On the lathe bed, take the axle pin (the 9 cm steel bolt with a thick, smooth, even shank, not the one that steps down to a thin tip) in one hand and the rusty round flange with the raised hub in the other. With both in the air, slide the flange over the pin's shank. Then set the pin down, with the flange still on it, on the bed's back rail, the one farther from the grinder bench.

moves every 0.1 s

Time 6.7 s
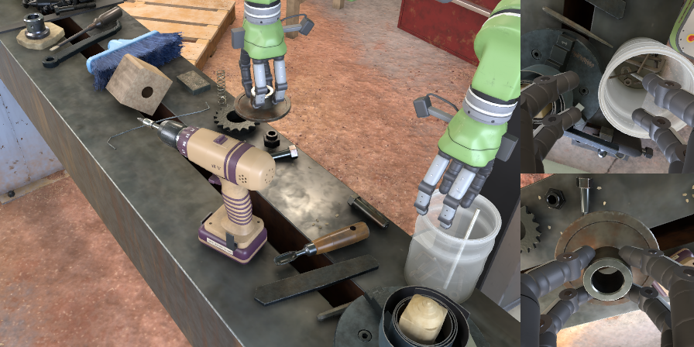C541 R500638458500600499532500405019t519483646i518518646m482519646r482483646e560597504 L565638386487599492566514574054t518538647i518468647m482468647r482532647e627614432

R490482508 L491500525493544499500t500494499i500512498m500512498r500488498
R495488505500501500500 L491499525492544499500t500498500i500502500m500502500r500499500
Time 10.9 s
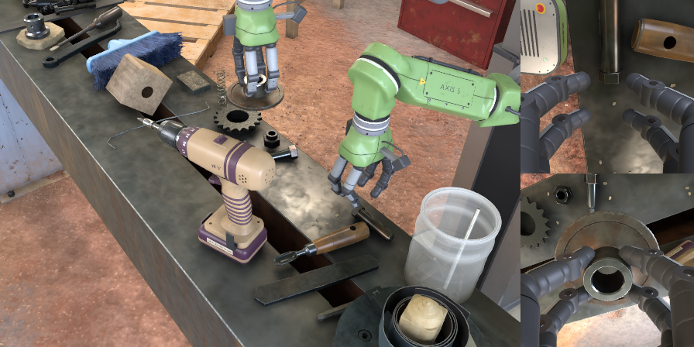C541 R497634460500600500530500405019t519482646i518518646m482519646r482483646e558592504 L545676431500600500416500445030t518523646i518477646m482477646r482523646e620630444

Ri502469484m502467482r502531484 L503517494t500501501i500498501m500498501r500502501
Ri502469484m502467483r502531484 L502517498
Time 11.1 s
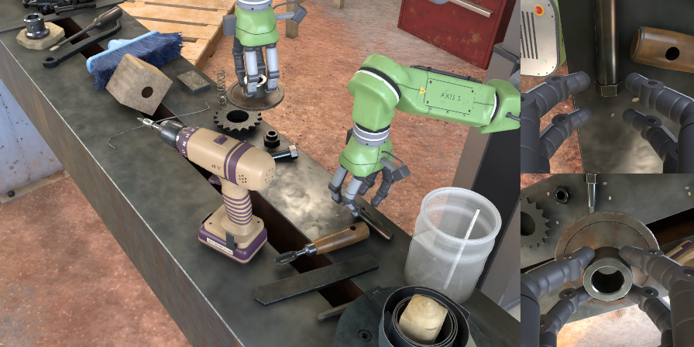C541 R497634460500600500530500405019t519482646i518518646m482519646r482483646e558592504 L545680430500600500416500445031t518523647i518477646m482477646r482524646e620632444

Ri502469484m502467483r502531484 L501515500
Ri502469484m502467483r502531484 L501512501t500501500
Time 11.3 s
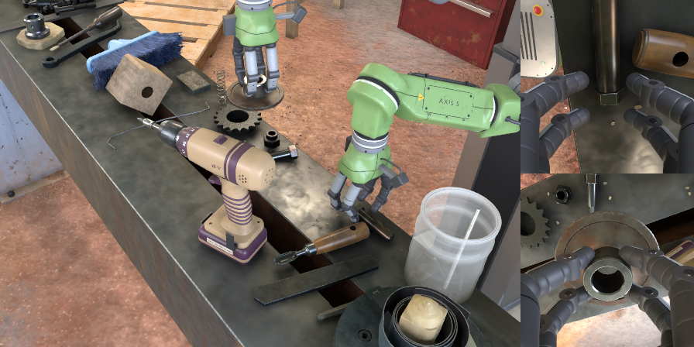C541 R497634460500600500530500405019t519482646i518518646m482519646r482483646e558592504 L545683430500600500416500445032t518524647i518476647m482476647r482524647e621634444

Ri502469484m502467483r502531484 L501507501
Ri502469484m502467483r502531484
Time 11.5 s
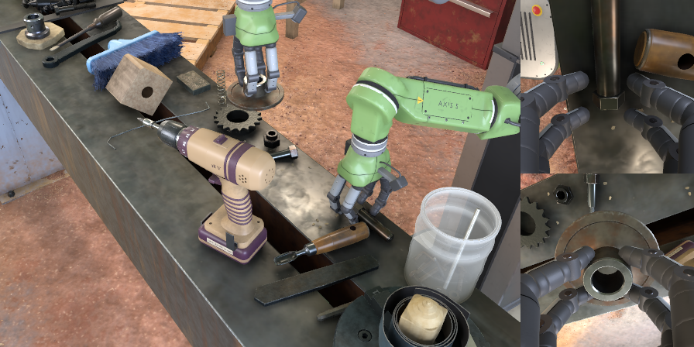C541 R497634460500600500530500405019t519482646i518518646m482519646r482483646e558592504 L545685430500600500416500445033t518524647i518476647m482476647r482524647e621634444

Ri502469484m502467483r502531484
Ri502469484m502467483r502531484
Ri502469484m502467483r502531484
Ri502469484m502467483r502531484 L502500500t500498499i500503499m500503499r500498499
Ri502469484m502467483r502531484 L502501500t500493498i500510497m500510497r500491497
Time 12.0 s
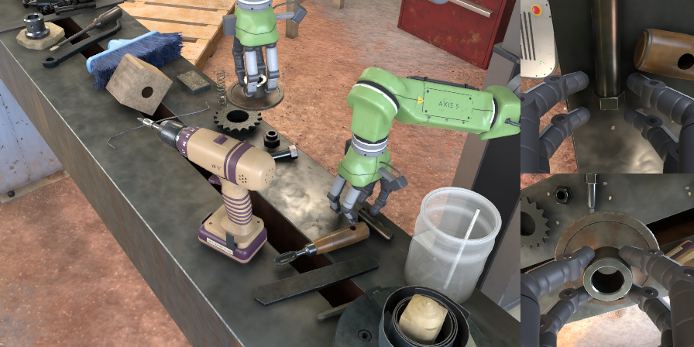C541 R497634460500600500530500405019t519482646i518518646m482519646r482483646e558592504 L546685430500600500416500445032t518524647i518476647m482476647r482524646e621635444

Ri502469484m502467483r502531484 L501501500t500498499i500503499m500503499r500498499
Ri502469484m502467483r502531484 L501501500t500494499i500508498m500508498r500492498
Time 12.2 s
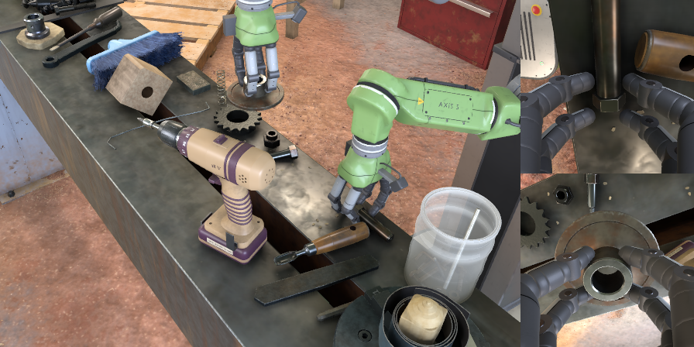C541 R497634460500600500530500405019t519482646i518518646m482519646r482483646e558592504 L545685430500600500416500445022t518520645i518482645m482482645r482519645e621635444

Ri502469484m502467483r502531484 Lt500502502i500497502m500497502r500502502
Ri502469484m502467483r502531484 Lt500498500i500503500m500503500r500497500
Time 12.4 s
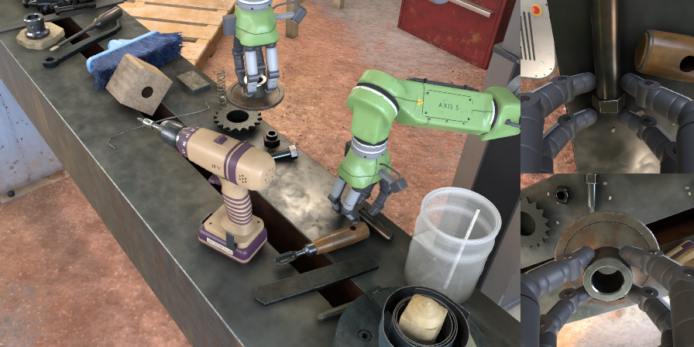C541 R497634460500600500530500405019t519482646i518518646m482519646r482483646e558592504 L545685430500600500416500445021t518519646i518482646m482482646r482519645e621635444

Ri502469484m502467483r502531484 Lt500500501i500496502m500499502r500502502
Ri502469484m502467483r502531484 Lt500496501m500503501r500497501
Ri502469484m502467483r502531484 Li500497501m500503501r500497501
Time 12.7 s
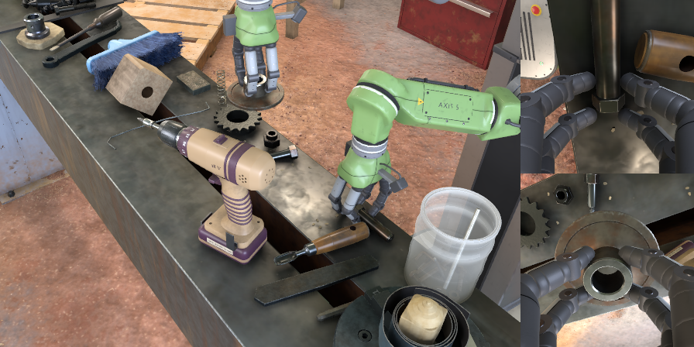C541 R497634460500600500530500405019t519482646i518518646m482519646r482483646e558592504 L545685430500600500416500445021t518518647i518481646m482483646r482519646e621635444

Ri502469484m502467483r502531484 Lt500495500m500505500r500495500
Ri502469484m502467483r502531484 Lt500499500m500505500r500495500
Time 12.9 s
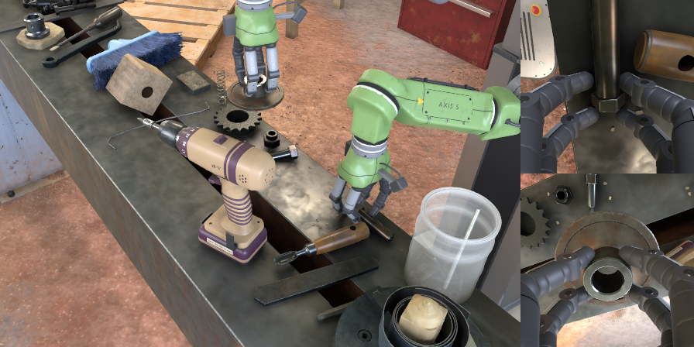C541 R497634460500600500530500405019t519482646i518518646m482519646r482483646e558592504 L545685430500600500416500445021t518517647i518480647m482485647r482516647e621635444

Ri503469484m502467483r502531484 Lm500505500r500495500
Ri503469484m503467483r503531484 Lm500505500r500495500
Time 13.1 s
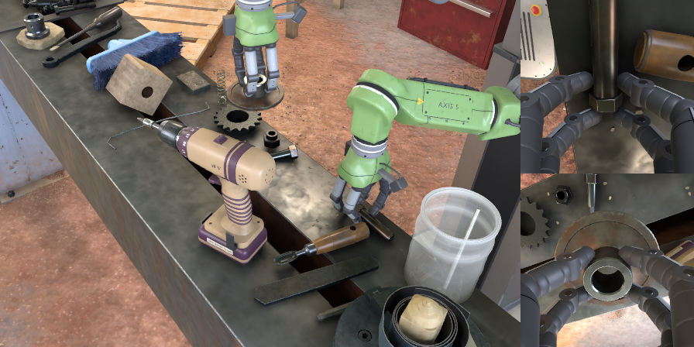C541 R497634460500600500530500405019t519482646i518518646m482519646r482483646e558592504 L545685430500600500416500445020t518515647i518480647m482488647r482513647e621635444

Ri503469484m503467483r503531484 Lm500505500r500495500
Ri503469484m503467483r503531484 Lm500505500r500495500
